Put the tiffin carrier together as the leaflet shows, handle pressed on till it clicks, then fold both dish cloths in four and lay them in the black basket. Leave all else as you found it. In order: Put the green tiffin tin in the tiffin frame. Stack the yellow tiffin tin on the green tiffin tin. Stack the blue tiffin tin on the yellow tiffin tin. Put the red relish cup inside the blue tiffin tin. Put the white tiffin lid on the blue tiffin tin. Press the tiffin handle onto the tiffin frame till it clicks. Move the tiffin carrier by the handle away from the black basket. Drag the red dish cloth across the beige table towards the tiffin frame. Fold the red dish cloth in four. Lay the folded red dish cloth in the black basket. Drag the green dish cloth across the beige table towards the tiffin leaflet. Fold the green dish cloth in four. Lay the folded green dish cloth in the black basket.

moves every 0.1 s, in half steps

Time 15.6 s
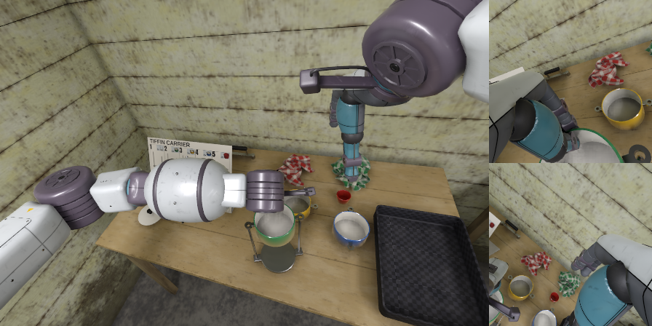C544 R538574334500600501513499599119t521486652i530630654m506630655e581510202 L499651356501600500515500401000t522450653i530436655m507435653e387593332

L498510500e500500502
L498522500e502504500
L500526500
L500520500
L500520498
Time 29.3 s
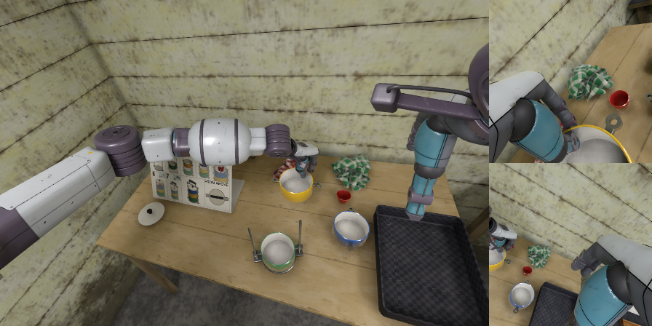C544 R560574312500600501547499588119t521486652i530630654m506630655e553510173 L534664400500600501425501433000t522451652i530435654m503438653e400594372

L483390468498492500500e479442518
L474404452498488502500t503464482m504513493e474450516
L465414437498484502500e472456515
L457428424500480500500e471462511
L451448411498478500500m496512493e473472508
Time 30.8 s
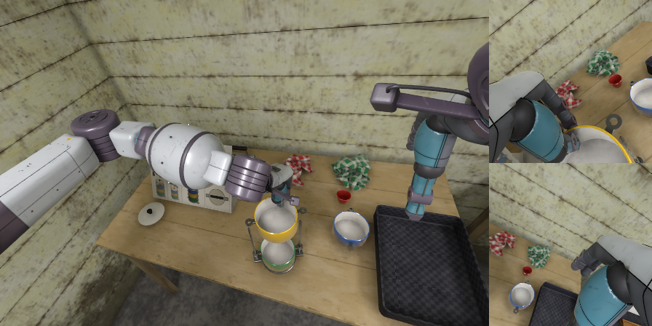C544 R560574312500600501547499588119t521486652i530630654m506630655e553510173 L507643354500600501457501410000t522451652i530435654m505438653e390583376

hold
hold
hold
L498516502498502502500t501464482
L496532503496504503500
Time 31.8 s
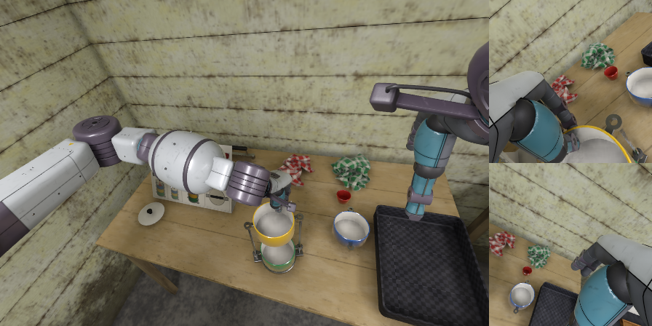C544 R559574312500600501547499588119t521486652i530630654m506630655e553510173 L506651355498600499454498411000t522451652i530435654m505438654e388587376

hold
L502510500e500500500
L502520500500502498500e500506500
L502524498e498512500
L500522498e498514500
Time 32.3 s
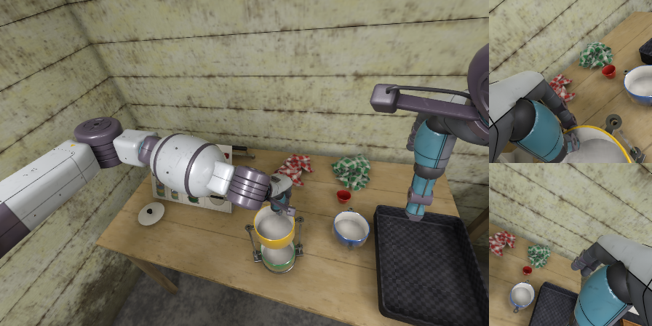C544 R559574312500600501547499588119t521486652i530630654m506630655e553510174 L506655355499600499453498412000t522452652i530435654m505438654e388588376

L500518500e500510498
L500518500t501464482m502513492e500510498
L500512500e500506498
hold
Lt500464482m504514492
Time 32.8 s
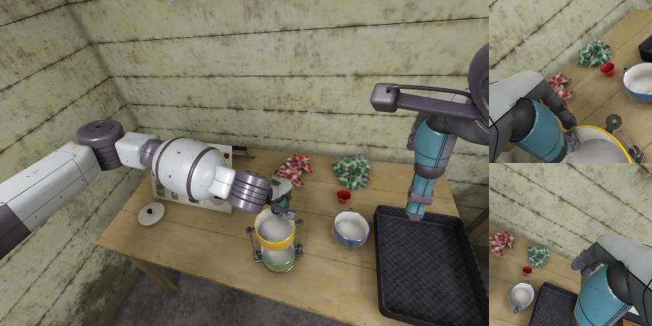C544 R559574312500600501547499588119t521486652i530630654m506630655e553510173 L507658355499600499453498412000t522451652i530435654m503438653e388590376

hold
L500504498
L500522500m501513493
L500544500498500500500
L500564500e501532494
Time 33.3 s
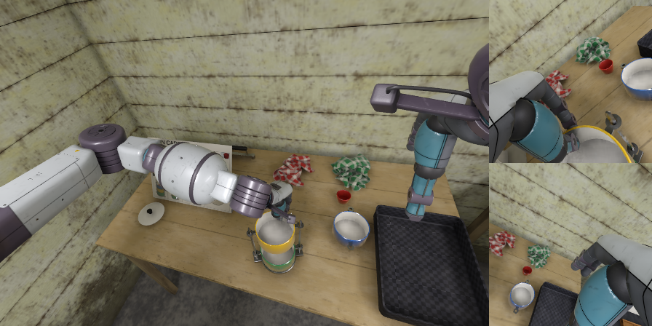C544 R559574312500600501547499588119t521486652i530630654m506630655e553510173 L506664355498600498453498412000t521451652i530435654m503438653e388593375

L502574500m504514492e503536491
L502580500500502498500e502540489
L502578498e500542490
L500556498m501513493e501530492
L500532498
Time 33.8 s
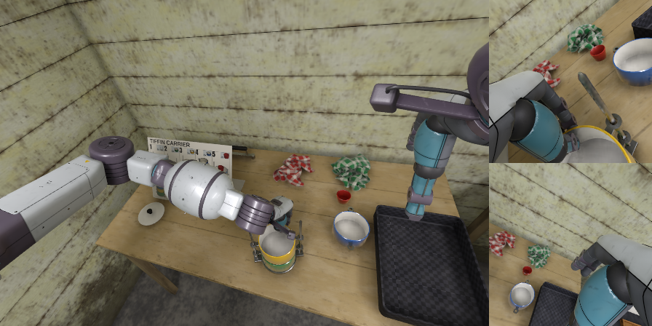C544 R559574312500600501547499588119t521486652i530630654m506630655e553510173 L507682354499600498453498412000t522452652i530435654m505438654e388603373

L500514500
L500514500m503514492
hold
hold
Lt499464482m504514491
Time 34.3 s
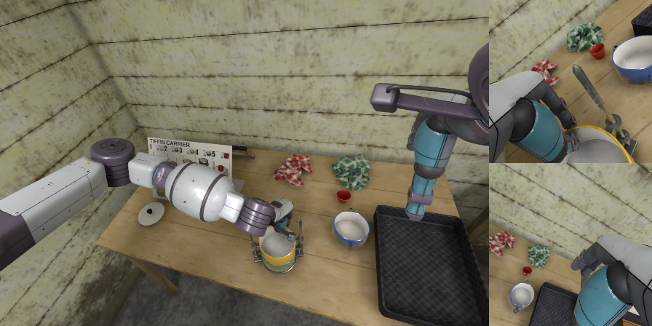C544 R559574312500600501547499588119t521486652i530630654m506630655e553510173 L507684355499600498453498412000t521452652i530435654m503439653e389604372

hold
L500500498t499472488i499518492m504512493
Lt499490497i499506498m500505498
Lt499500500i499500500m496501500
Lt499500500i499499500m494500500
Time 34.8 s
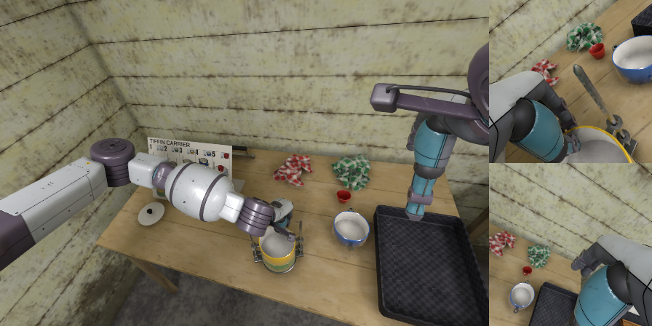C544 R559574312500600501547499588119t521486652i530630654m506630655e553510173 L507684354499600498453498412000t522454653i530434654m505437654e389604372

Lt499500499i500499499
Lt500500499i500499499m499499499
Lt500502499i500497500m499497499
Lt500506500i500492501m499491500
Lt500511501i500489501m500485501
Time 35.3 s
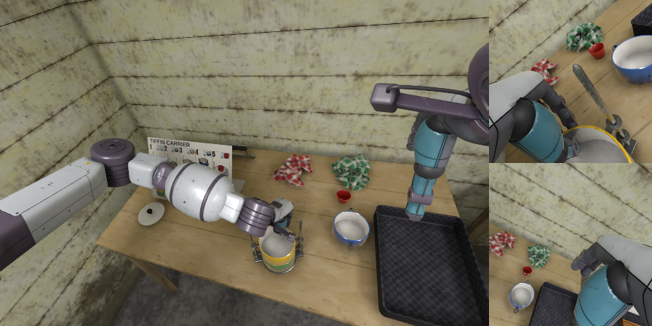C544 R559574312500600501547499588119t521486652i530630654m506630655e553510173 L507684354499600498453498412008t521458652i530428654m503431653e388604372

Lt500512501i500487501m500484501
Lt500511501i500488501m501486501
Li500493500m503492500
Lt500502500m503496500
Lm502499500
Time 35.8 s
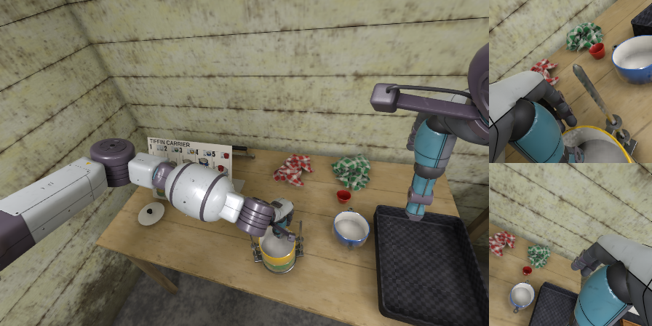C544 R559574312500600501547499588119t521486652i530630654m506630655e553510173 L507684354499600498453498412034t521469653i530415654m506415654e388604372

Li500499500
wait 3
L500498500
L500488500
L500476500
L500454502e499472508
L500434502e500460510
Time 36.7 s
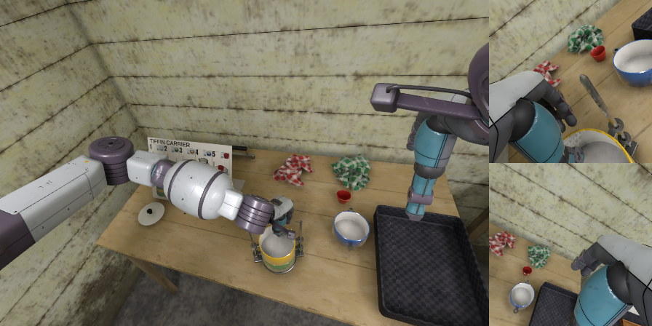C544 R559574312500600501547499588119t521486652i530630654m506630655e553510173 L507680354499600498453498412034t521469653i530415655m506415654e388602373

L500412502e498450512
L500404500e498448512
L500398500e498446512
L500400500e500446510
L500414500
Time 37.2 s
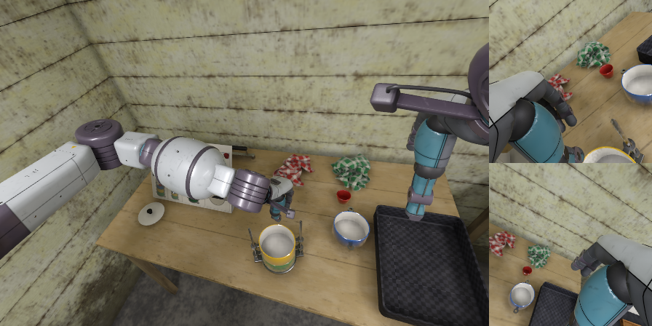C544 R559574312500600501547499588119t521486652i530630654m506630655e553510173 L507655354500600498453498412034t521469653i530415655m506415654e387588376

L500434500
L500462500
hold
hold
hold
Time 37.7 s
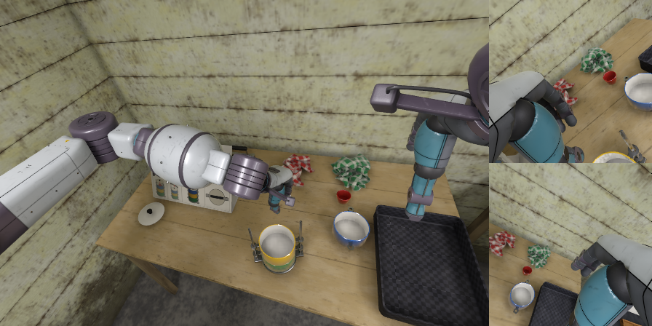C544 R559574312500600501547499588119t521486652i530630654m506630655e553510173 L507646354499600498453498412034t521469653i530415655m506415654e387584377

hold
Re514524500
Re528550499
Re533560501
Re531560503
